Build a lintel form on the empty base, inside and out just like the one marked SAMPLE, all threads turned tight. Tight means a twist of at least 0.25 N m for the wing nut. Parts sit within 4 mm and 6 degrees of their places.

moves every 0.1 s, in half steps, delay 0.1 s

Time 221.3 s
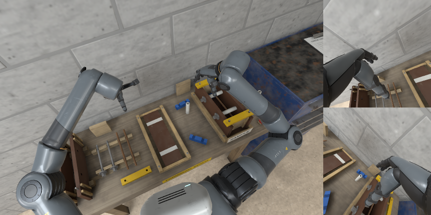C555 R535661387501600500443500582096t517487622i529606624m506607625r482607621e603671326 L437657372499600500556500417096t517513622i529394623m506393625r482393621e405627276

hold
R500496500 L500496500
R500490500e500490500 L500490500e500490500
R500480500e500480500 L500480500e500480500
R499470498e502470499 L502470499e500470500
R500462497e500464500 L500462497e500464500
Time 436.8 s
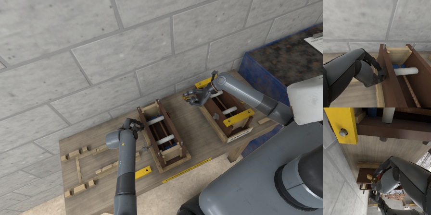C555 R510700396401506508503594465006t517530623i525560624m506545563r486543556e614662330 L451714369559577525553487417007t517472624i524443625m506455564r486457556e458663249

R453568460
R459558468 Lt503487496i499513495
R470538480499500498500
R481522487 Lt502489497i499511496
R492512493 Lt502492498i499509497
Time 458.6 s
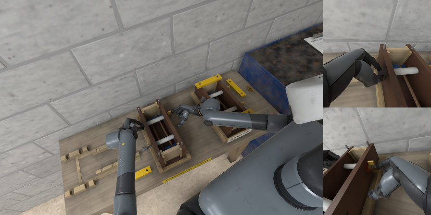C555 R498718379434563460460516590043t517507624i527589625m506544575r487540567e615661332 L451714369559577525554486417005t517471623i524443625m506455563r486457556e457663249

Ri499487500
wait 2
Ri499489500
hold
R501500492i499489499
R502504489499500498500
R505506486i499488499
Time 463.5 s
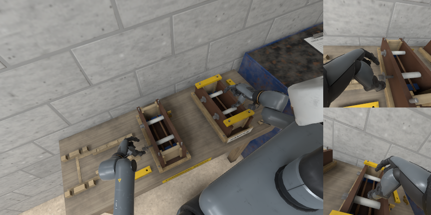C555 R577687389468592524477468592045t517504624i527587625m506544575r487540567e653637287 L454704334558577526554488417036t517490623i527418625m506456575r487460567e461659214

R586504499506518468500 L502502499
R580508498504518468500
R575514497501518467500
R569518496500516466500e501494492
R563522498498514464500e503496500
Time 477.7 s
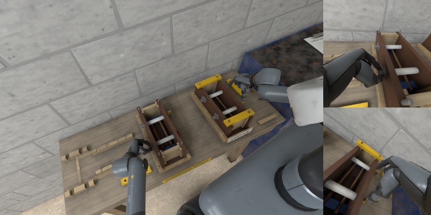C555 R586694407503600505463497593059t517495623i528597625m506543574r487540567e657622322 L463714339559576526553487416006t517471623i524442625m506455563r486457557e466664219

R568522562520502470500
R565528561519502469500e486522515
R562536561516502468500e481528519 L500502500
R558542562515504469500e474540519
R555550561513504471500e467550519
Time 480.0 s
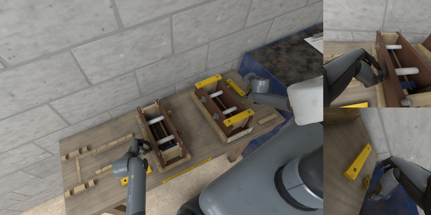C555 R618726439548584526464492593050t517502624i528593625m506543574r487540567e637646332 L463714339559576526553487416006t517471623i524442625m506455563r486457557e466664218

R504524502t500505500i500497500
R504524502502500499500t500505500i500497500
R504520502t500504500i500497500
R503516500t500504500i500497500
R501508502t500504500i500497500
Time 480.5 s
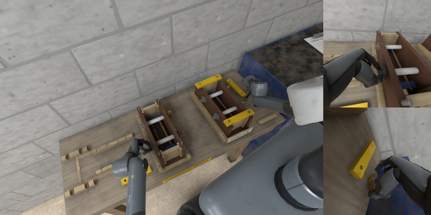C555 R619732439549583527463492593041t517509624i527588625m506543574r487540567e633650332 L463714339559576526553487416006t517471623i524442625m506455563r486457557e466664218

R501504502i500497500
Rt500503500i500497500
Ri500497500
Rt500502500i500497500
Rt500502500i500497500
Rt500502500i500496500
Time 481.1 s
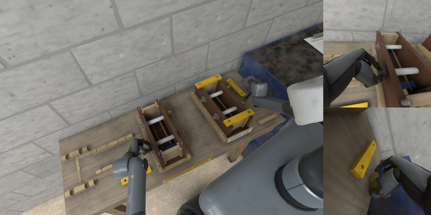C555 R619732440549583527463492593034t517512624i527582625m506543574r487540567e633650332 L463714339559576526553487416006t517471623i524442625m506455563r486457557e466664218

Rt500503500i500496500
Rt500503500i500496500
Rt500502500
Rt500509499i499490498m500500498r500501498
Rt501517498i499483497m500500497r500500497
Rt502519497i499481496
Rt502521496i498480496m500500497r500500497
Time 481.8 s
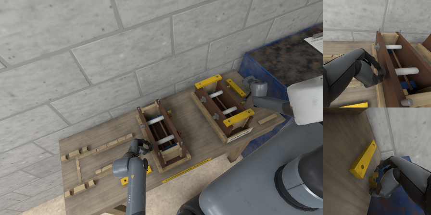C555 R619732440549583527463492593030t516515623i526578625m506543572r487540564e633650332 L463714339559576526553487416006t517471623i524442625m506455563r486457557e466664218

R499496498m500500497r500500497
R499492498t503521497m500500497r500500497
R498478501498500501500t504520497m500500497r500500497
R496462501498500504500
R492438499497500510500m500500497r500501497e541456502
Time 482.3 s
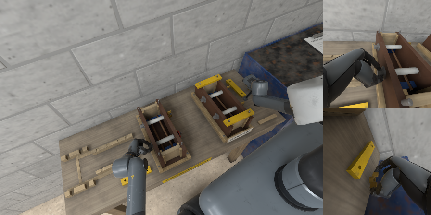C555 R618726439547585526464492593030t515515623i526578625m506544567r487540559e636647332 L463714339559576526553487416006t517471623i524442625m506455563r486457557e466664218

R485422493496500515500e550442500
R473412490495498521500e550434500
R461412484492498526500t504521497m500501498r500501499e546430501
R446416477489500528500e538430504
R434424471487500529500
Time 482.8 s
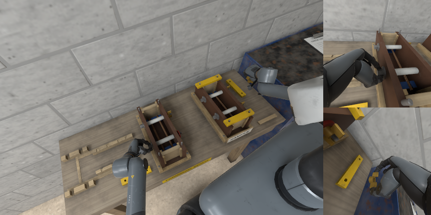C555 R610705436529593521465490593030t516515623i526579625m506544564r487542557e649630332 L463714339559576526553487416006t517471623i524442625m506455563r486457557e466664218

R428434466485498531500
R422444461485498531500
R418456456484500529500
R416466453481500529500
R415476448480500527500e500484507
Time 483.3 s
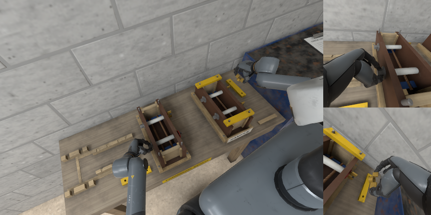C555 R587692424502600507467494594030t516515624i526579625m506545564r487542557e652620332 L463714339559576526553487416006t517471623i524442625m506455563r486457557e466664218

R415482446479500525500
R417490444479500525500
R417498442479500525500
R419504440479502523500
R421512436477502522500t505521496r500501499
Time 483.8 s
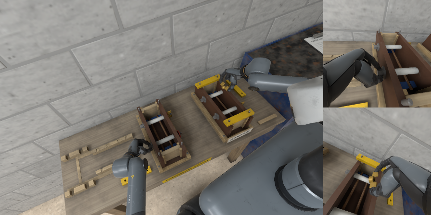C555 R561690405476596486468506595030t516515623i526579625m506545564r487542557e651624333 L463714339559576526553487416006t517471623i524442625m506455563r486457557e467664218

R422518438477502522500
R424522437475504521500
R425526436477504519500
R429530433477504519500
R431534434475506521500e475548486
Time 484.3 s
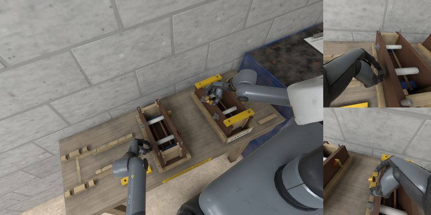C555 R540696386457584467469521593030t517515623i526579625m506545564r486543556e645638331 L463714339559576526553487416006t517471623i524442625m506455563r486457557e467664218

R433540433473508520500
R437544435473508520500
R438544436473508520500
R443544440471510519500
R449544444471510519500
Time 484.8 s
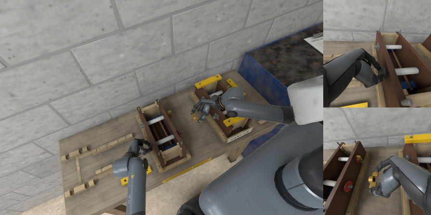C555 R523706370442565452471538588030t517515623i526579625m506545564r486543556e636652325 L463714339559576526553487416006t517471623i524442625m506455563r486457557e467664218

R458540454475510516500
R470534465479510513500
R479524478486508508500
R489514488492504506500
R495506494
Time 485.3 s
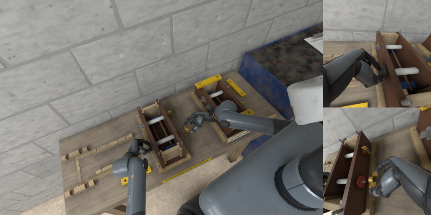C555 R515714361431549447472550582030t517515623i526579625m506545564r486543556e630658319 L463714339559576526553487416006t517471623i524442625m506455563r486457557e467664219

R498502497
hold
hold
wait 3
R499500498497500500500
R496500498495500496500
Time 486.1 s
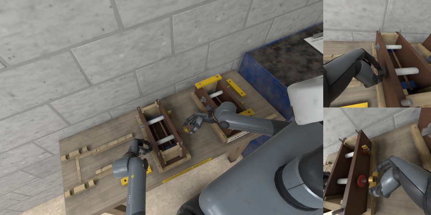C555 R514714360431549446472550582030t517515623i526579625m506545564r486543556e630659319 L463714339559576526553487416006t517471623i524442625m506455563r486457557e467664219

R495500496495500494500
R491500494495500494500
R490500493494500495500
R491500494494500495500
R489500495
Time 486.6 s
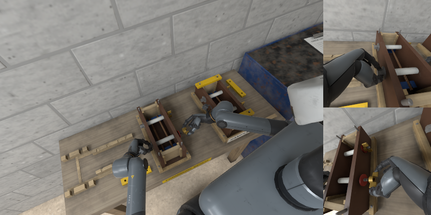C555 R512714359434550444475556579030t517515623i526579625m506545564r486543556e628660321 L463714339559576526553487416006t517471623i524442625m506455563r486457557e467664219

R489500495
R489500495
R489498495
R489498495
R489500495
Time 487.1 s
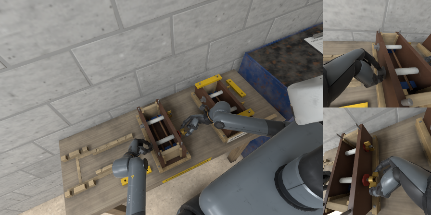C555 R510714358434550443475556579030t517515623i526579625m506545564r486543556e626661320 L463714339559576526553487416006t517471623i524442625m506455563r486457557e467664219

R490500497t502520496
R490500497
R489500495
R489500495
R492500496
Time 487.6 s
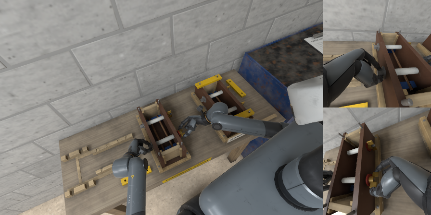C555 R507714356434550444475556579030t515515623i526579625m506545564r486543556e624662320 L463714339559576526553487416006t517471623i524442625m506455563r486457557e467664219

R492500496t505521497
hold
R500500500 L500500500
hold
hold
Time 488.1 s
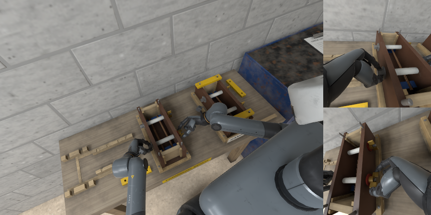C555 R506714356434550444475556579030t516515623i526579625m506545564r486543556e623663320 L463714339559576526553487416006t517471623i524442625m506455563r486457557e466664218

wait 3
Rt503518497i498483497
R497502500t501507499i499493499 Lt505476492i498522490m500500501
Rt500499500i500501500 Lt506469488i498528486
Lt507469487i498529485
R499500498t500499500i500502500 Lt507468487
Rt500499500i500502500
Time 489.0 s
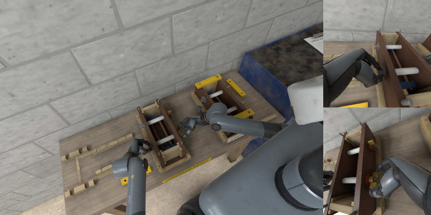C555 R506714356434550444475556579034t516512623i527581625m506545564r486543556e623663320 L463714339559576526553487416005t517470623i524442625m506455564r486457557e467664218

R507500502t501496500i501504500m500500501r500500501
R514500505t501494500i500505500m500499505r500499505
R522500509503500500500t501496500i500503500m500499507
R524498509506498501500m500499507r500499505
R524496505514496502500m500500506r500499505
R517492500521494505500r500499505
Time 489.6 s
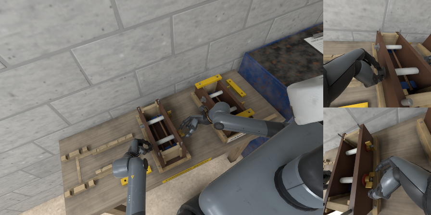C555 R511714358434551445474553580040t517507623i527585625m506543571r487542562e627660319 L463714339559576526553487416005t517470623i524442625m506455564r486457557e467664218

R512492496526492508500r500499504
R507490492529492509500
R506490488530492507500m500500501
R505490489530492507500
R500492490526492508500
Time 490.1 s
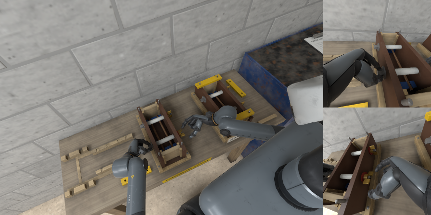C555 R514711356434561456464526590040t517507623i527585625m506543575r487541566e632659312 L463714339559576526553487416005t517470623i524442625m506455564r486457557e467664218

R495496489520494507500
R487500489514496505500
R480500490507498502500
R480500493
R486504495
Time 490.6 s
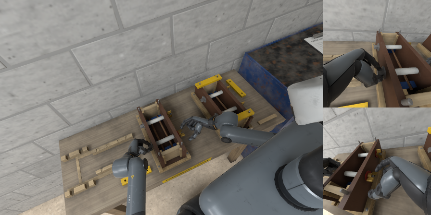C555 R510710354433564461460514591040t517507623i527585625m506543575r487541566e630662307 L463714339559576526553487416005t517470623i524442625m506455564r486457557e467664218

R493514500500500500500
R497522502
R502530496
R508536487
R512530476
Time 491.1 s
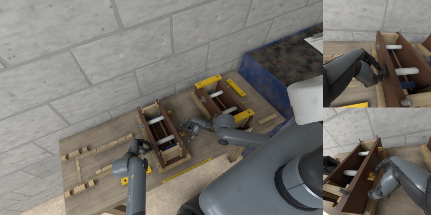C555 R509716353433563461460514591041t517507623i527585625m506543575r487541566e628663306 L463714339559576526553487416005t517470623i524442625m506455564r486457557e467664218

R515520467
R516504464
R514490465i500497500
R511476472i500496500
R507466480i499494501
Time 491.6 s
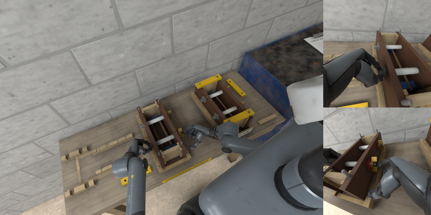C555 R513718345434564461461514591042t517507623i527589624m506543575r487541566e631661298 L463714339559576526553487416005t517470623i524442625m506455564r486457557e466664218

R500458490i499494501
R492456503i499494501
R487462519
R483472530
R480486534i500501500
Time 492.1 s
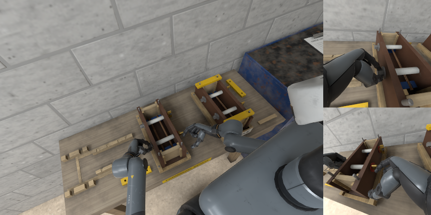C555 R513708347433564461461515591038t517507623i527580626m506543575r487541566e632661300 L463714339559577526553487416005t517470623i524442625m506455564r486457557e466664218

R480500537i500503500
R482514533i500504499
R485526526i501506499
R492536513i501509500
R500546500i501512500
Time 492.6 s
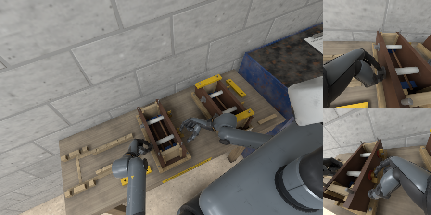C555 R509712353433563461460513591038t517508623i527580624m506543575r487541566e628663306 L463714339559577526553487416005t517470623i524442625m506455564r486457557e467664218

R505544486i501510500
R511530477
R515516467
R517502463i500497501
R515486467i500495501e518488474
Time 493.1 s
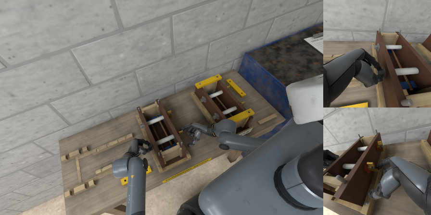C555 R512719347433564461460514591044t517507623i528593624m506543575r487541566e629663300 L463714339559576526553487416005t517470623i524442625m506455564r486457557e466664219

R511476475i499493501e519488481
R505482484i499491501e512492489
Ri499491500
R498496497i499492500
hold
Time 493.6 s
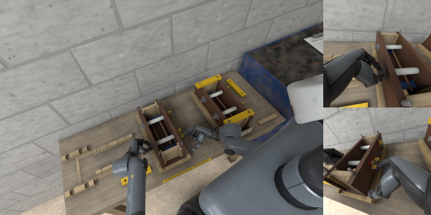C555 R514716344433564461461514591041t517507623i527586625m506543575r487541566e632661297 L463714339559576526553487416005t517470623i524442625m506455564r486457557e466664219

R497494500i500495500
R498480497
R497464500
R493460508
R487462519i500499500 Li498530484m500500499
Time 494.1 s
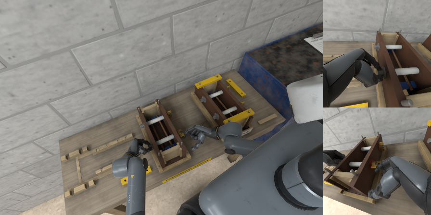C555 R514711344434564461461515591038t517507623i527581625m506543575r487541566e633660297 L463714339559576526553487416005t517470623i524442625m506455564r486457557e466664219

R483474530i500501500
R480488537i500503500
R480504537i500504500
R482516533i501505500
R489530523i501506500
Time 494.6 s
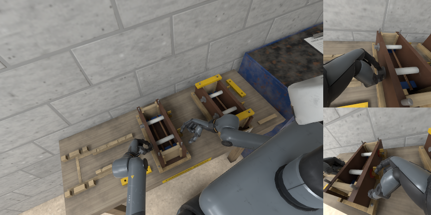C555 R510709351433564461460514591037t517508623i527579625m506543575r487541566e629662305 L463714339559576526553487416005t517470623i524442625m506455563r486457557e467664218

R494538512i501509501
R502544499i501511501
R507548485i501511500
R509528476
R514514465i500501500
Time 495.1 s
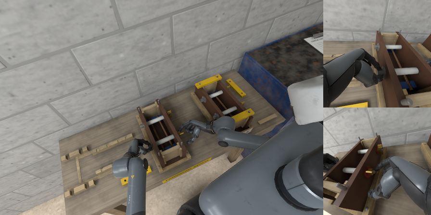C555 R510718352433563461460514591043t517508623i528591625m506543575r487541566e628663304 L463714339559576526553487416005t517470623i524442625m506455563r486457557e467664218

R517498463i500497500
R515484467i500494500
R509472476i499492500
R507464485i499492501
R500458497i499492501
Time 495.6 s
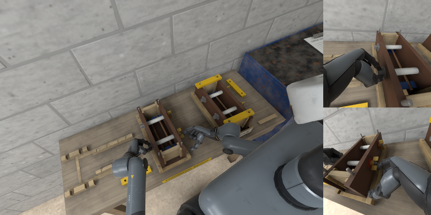C555 R514714343434564461461514591042t517507623i527588625m506543575r487541566e632661296 L463714339559576525553487416005t517470623i524442625m506455563r486457557e466664219

R492458509i499494501
R484466522i500496500
R479476533i500499500
R480490537i500501500
R480504537i500504500
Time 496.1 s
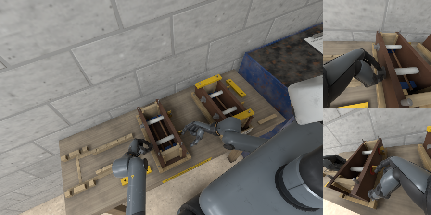C555 R512708348433564461461514591037t517508623i526579625m506543575r487541566e631662301 L463714339559576526553487416005t517470623i524442625m506455563r486457557e466664219

R483520530i501505500
R489532523i501507500
R496540508i501509500
R502548496i501512500
R509556481i502516500
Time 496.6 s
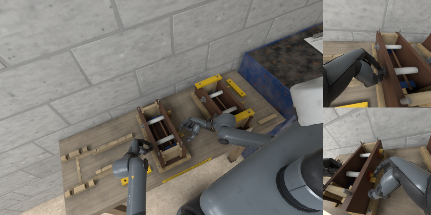C555 R509711354431562462460511591035t517508623i526575624m506543575r487541566e628663305 L463713339559576526553487416005t518470623i524442625m506455563r486457557e467664219

R515560469i502517501
R519558459i502515501
R520552456i501511501e512496476
R507492470i500499501e515492484
R511470475i500495501e519488486
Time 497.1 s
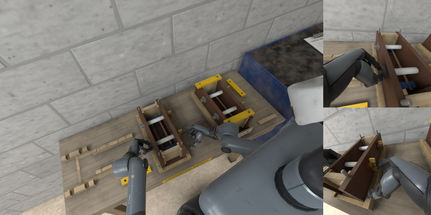C555 R512718346433563462461513591047t517507623i528597624m506543575r487541566e630662297 L463714339559576525553487416005t518470623i524442625m506455563r486457557e466664218

R505460484i499491501e514488492
R498454497i499488501e510490503
R491458512i499488501e503496515
R484462522i499491501e499502526
R480472527i500495500
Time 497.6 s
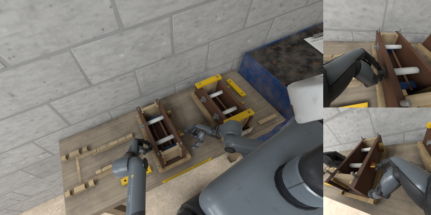C555 R513709346434564461461515591039t517507623i527582625m506543575r487541566e632661298 L463714339559576526553487416005t517470623i525442625m506455563r486457557e466664219

R483486527
R485498523i500502500
R487504522i501504500
R488508521i501506500
R490514517i501507500
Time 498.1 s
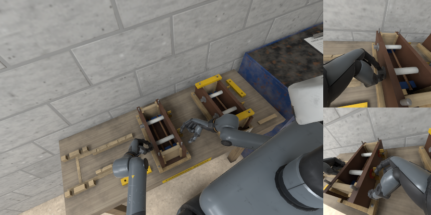C555 R510708352433563461460514591037t517508623i526579625m506543575r487541566e630662304 L463714339559576526553487416005t518470623i525442625m506455563r486457557e467664219

R492516513i501509500
R495518511i501510500
R496522508i501512500
R498522507i501511500
R500514503
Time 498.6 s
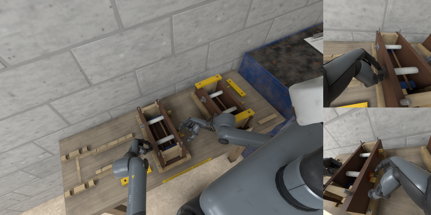C555 R509712354433563461460513591041t517508623i527587625m506543575r487541566e628663306 L463714339559576526553487416005t518470623i525442625m506455563r486457557e467664219

hold
Ri500499500 Lt505469487
hold
Ri500497500
R499506498i500497500
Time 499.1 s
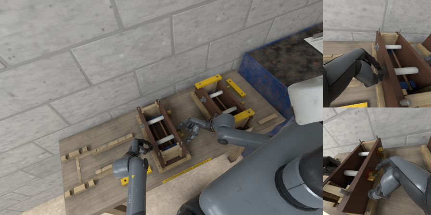C555 R509713354433563461460514591043t517507623i527589625m506543575r487541566e627663306 L463714339559576526553487416005t518470623i525442625m506455563r486457557e467664219

R499508496i500496500
R501510494i500496500
R502510496i500495500
R502510496
R500508497i500494500
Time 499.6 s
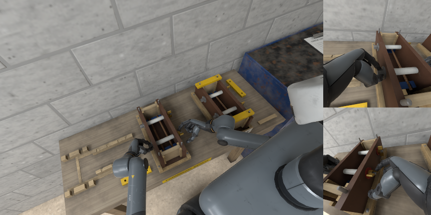C555 R509716353433563461460513591042t517507623i527588625m506543575r487541566e627664306 L463714339559576526553487416005t517470623i525442625m506455563r486457557e467664219

R501508494
R501510494i499494501
R502510493i499494501
R502510493i499494501
R502510493
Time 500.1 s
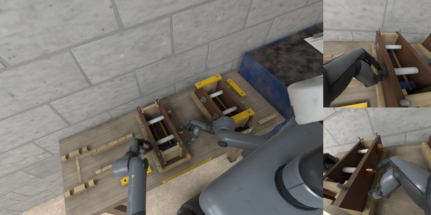C555 R509717352433563461460513591041t517507623i527586625m506543575r487541566e627664305 L463714339559576526553487416005t517470623i525442625m506455563r486457557e467664219

R503510490
R503510490i500494500
R503510490
R505510489
R505508489i499493499
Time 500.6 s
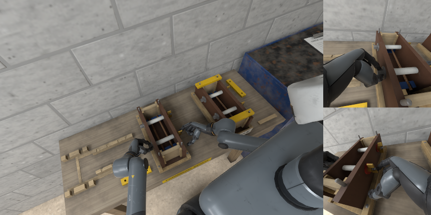C555 R510719351433563461460513591041t517507623i527587625m506543575r487541566e627664303 L463714339559576526553487416005t517470623i525442625m506455563r486457557e467664219

R505508489
R503508488i499491499
R505506486i499491500
R505506486i499490500
R505504486
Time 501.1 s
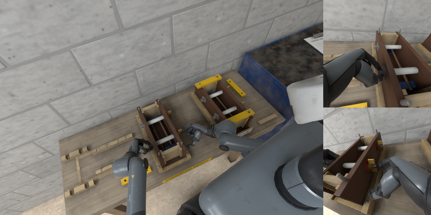C555 R511720349433563461460513591042t517507623i527588624m506543575r487541566e628664301 L463714339559576526553487416005t517470623i525442625m506455563r486457557e467664218

R507504485i499489500
R507502485i499488500
R505502484 Lt504470487
R505500484i499486500
R505500484i499485500
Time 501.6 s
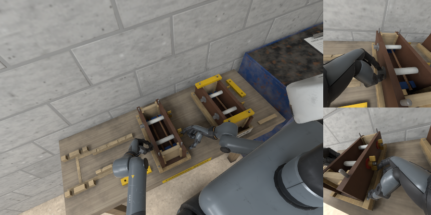C555 R512720347433564461461514591043t517507623i527590625m506543575r487541566e629663299 L463714339559576525553487416005t517470623i524442625m506455563r486457557e467664218

R505498484i499484500
R506496481i498482500
R506494481i498481500
R506494481i498480500
R506492481i498478499
